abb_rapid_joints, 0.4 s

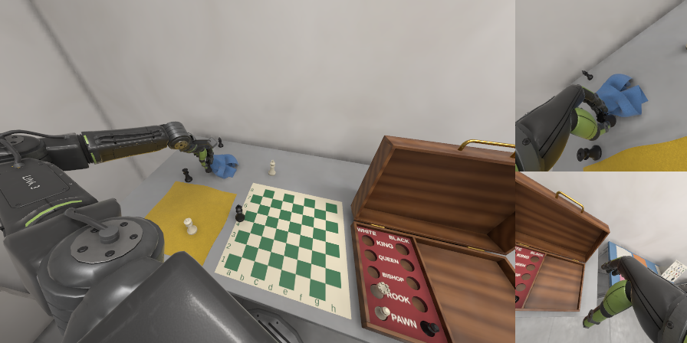R joints 105 78 -62 107 88 -98 27, 411 -394 351, 0 0 -100, 100 0 0, 96, tips 15 -12 123, 21 106 124, 4 106 125, -13 107 122, -28 104 102. L joints 67 100 -80 108 61 -49 50, 395 545 74, 0 0 -100, -89 -46 0, 17, tips 15 -31 124, 24 -62 126, 6 -64 125, -10 -41 57, -21 -41 52. Torso joints 345. Base. Head 37 43. Camera 86 51 539, 58 44 -68, 60 -80 0
T_ROB_R: MoveAbsJ [105.4,78.1,-61.8,106.7,87.9,-98.0,27.4], vmax, fine, tool0;
T_ROB_R: g_MoveTo 96.0;
T_ROB_R: Set_thumb [14.9,-12.0,123.1];
T_ROB_R: Set_index [21.1,105.6,124.2];
T_ROB_R: Set_middle [3.9,106.3,125.3];
T_ROB_R: Set_ring [-12.6,106.7,121.6];
T_ROB_R: Set_little [-28.1,104.4,102.2];
T_ROB_L: MoveAbsJ [66.9,99.7,-80.4,108.3,60.8,-48.6,50.4], vmax, fine, tool0;
T_ROB_L: g_MoveTo 17.0;
T_ROB_L: Set_thumb [14.8,-31.0,124.5];
T_ROB_L: Set_index [23.8,-61.8,125.9];
T_ROB_L: Set_middle [6.3,-64.1,125.0];
T_ROB_L: Set_ring [-10.0,-40.8,57.4];
T_ROB_L: Set_little [-21.4,-40.5,51.8];
Set_torso [344.9];
Set_base [0.0,0.0,0.0];
Set_head [37.1,43.1];

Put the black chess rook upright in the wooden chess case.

T_ROB_L: MoveAbsJ [69.3,100.1,-74.1,111.8,67.9,-54.4,41.5], vmax, fine, tool0;
T_ROB_L: g_MoveTo 2.1;
T_ROB_L: Set_thumb [15.9,-40.4,121.5];
T_ROB_L: Set_index [22.9,-56.5,124.4];
T_ROB_L: Set_middle [6.2,-60.4,123.5];
T_ROB_L: Set_ring [-10.0,-41.4,56.8];
T_ROB_L: Set_little [-21.2,-41.0,51.3];
Set_base [0.0,-0.1,0.0];
